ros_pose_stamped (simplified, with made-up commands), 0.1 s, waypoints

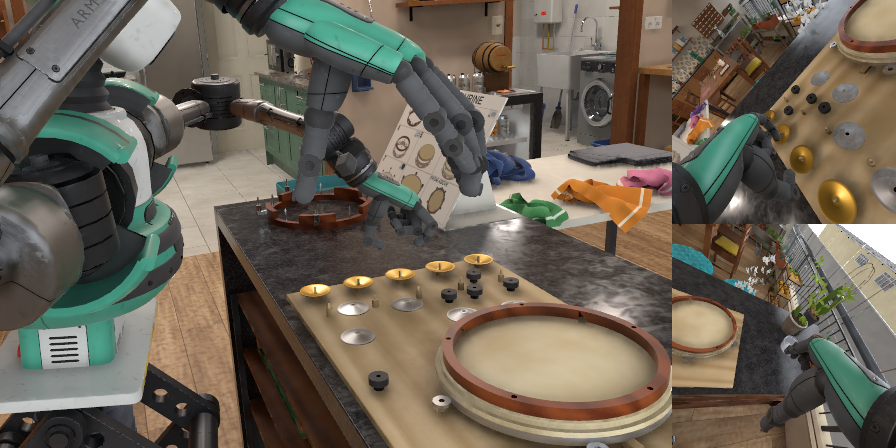R 305 -394 330, 5 -2 -100, 96 -29 6, 96, tips 15 -12 123, 21 106 124, 4 106 125, -13 107 122, -28 104 102. L 467 159 67, 0 0 -100, -99 14 0, 30, tips 16 -16 108, 16 -78 109, 6 -44 74, -10 -40 66, -22 -40 59. Base. Camera 193 -840 444, 16 94 -30, 98 -19 -6
right_pose: {position: {x: 0.3053, y: -0.3945, z: 0.3297}, orientation: {x: 0.803, y: 0.596, z: 0.015, w: 0.023}}
right_gripper: {position: 0.0960}
right_thumb: {thumb_x: 0.0150, thumb_y: -0.0120, thumb_z: 0.1231}
right_index: {index_x: 0.0211, index_y: 0.1056, index_z: 0.1242}
right_middle: {middle_x: 0.0040, middle_y: 0.1063, middle_z: 0.1253}
right_ring: {ring_x: -0.0125, ring_y: 0.1067, ring_z: 0.1216}
right_little: {little_x: -0.0281, little_y: 0.1044, little_z: 0.1022}
left_pose: {position: {x: 0.4671, y: 0.1587, z: 0.0670}, orientation: {x: 0.654, y: -0.757, z: -0.001, w: 0.003}}
left_gripper: {position: 0.0304}
left_thumb: {thumb_x: 0.0160, thumb_y: -0.0156, thumb_z: 0.1084}
left_index: {index_x: 0.0157, index_y: -0.0784, index_z: 0.1085}
left_middle: {middle_x: 0.0060, middle_y: -0.0437, middle_z: 0.0740}
left_ring: {ring_x: -0.0099, ring_y: -0.0402, ring_z: 0.0658}
left_little: {little_x: -0.0216, little_y: -0.0395, little_z: 0.0594}
base: {forward: 0.0000, left: 0.0000, turn_left: 0.000}

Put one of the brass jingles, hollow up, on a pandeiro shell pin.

right_pose: {position: {x: 0.3018, y: -0.3943, z: 0.3283}, orientation: {x: 0.802, y: 0.596, z: 0.014, w: 0.021}}
left_pose: {position: {x: 0.4700, y: 0.1535, z: 0.0618}, orientation: {x: 0.654, y: -0.756, z: 0.001, w: 0.002}}
left_gripper: {position: 0.0311}
left_thumb: {thumb_x: 0.0160, thumb_y: -0.0150, thumb_z: 0.1081}
left_index: {index_x: 0.0157, index_y: -0.0789, index_z: 0.1084}
left_middle: {middle_x: 0.0064, middle_y: -0.0437, middle_z: 0.0743}
left_ring: {ring_x: -0.0099, ring_y: -0.0403, ring_z: 0.0660}
left_little: {little_x: -0.0212, little_y: -0.0398, little_z: 0.0595}
base: {forward: 0.0004, left: -0.0001, turn_left: -0.001}
